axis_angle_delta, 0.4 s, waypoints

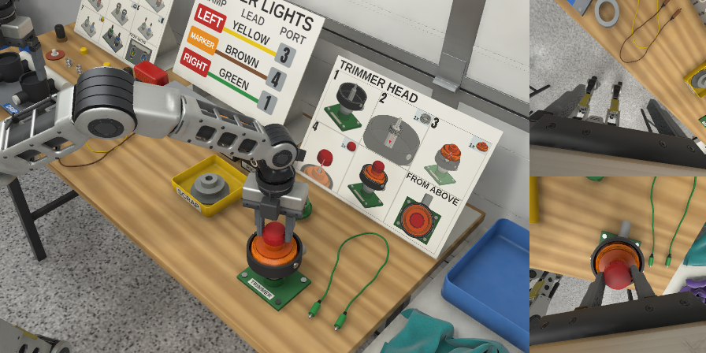R 216 -691 149, 0 0 -100, -2 -100 0, 44. L 398 -66 296, 0 0 -100, 0 -100 0, 110. Camera -535 -872 981, 72 19 -67, 26 -97 0

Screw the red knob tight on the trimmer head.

right position: 0.0 0.0 -0.1; rotation: 0.02 0.01 -1.00 21.9; gripper: 3.5
left position: 0.0 0.0 0.0; rotation: -0.01 0.61 0.79 0.1
